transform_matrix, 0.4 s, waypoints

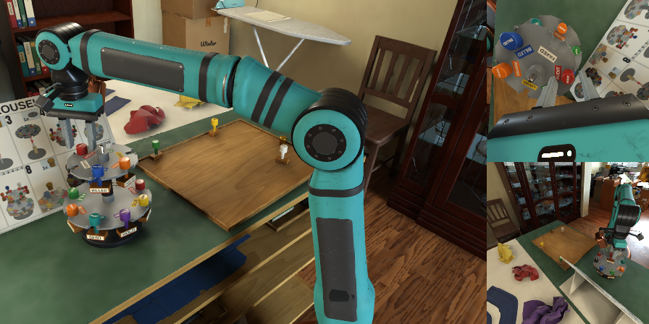R 648 344 1050, 0 0 -100, 70 71 0, 42. Camera -179 600 1523, 62 -58 -53, -65 -76 7
matrix: -0.712 0.702 -0.004 0.648 0.702 0.712 -0.002 0.344 0.001 -0.005 -1.000 1.050; gripper: 0.042

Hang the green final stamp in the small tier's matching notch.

matrix: -0.684 0.729 0.001 0.726 0.729 0.684 -0.003 0.216 -0.002 -0.001 -1.000 1.029
